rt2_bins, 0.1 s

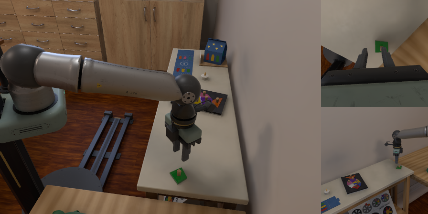R 464 -449 78, 0 0 -100, 21 -98 0, 34. Base. Camera 233 -899 621, 28 75 -60, 94 -34 0

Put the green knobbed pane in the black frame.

0 126 124 123 127 128 131 176 128 128 128
